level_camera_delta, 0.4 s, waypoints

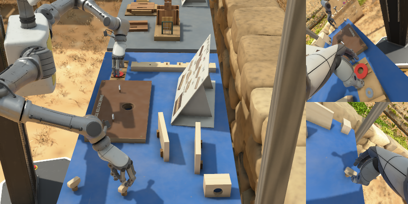R -122 1068 1152, 0 100 0, 87 0 -50, 33, tips 15 26 134, 26 75 136, 7 75 135, -11 44 71. L -201 1104 2035, 0 100 0, 5 0 100, 72, tips 12 -7 134, 26 -95 135, 6 -95 135, -11 -44 71. Camera 1923, -1 54 84, 100 1 0

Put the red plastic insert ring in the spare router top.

R500500500500500500501t500500500i500500500m500501500r500500500 L502521499500500500499t500500500i500500500m500500500r500500500
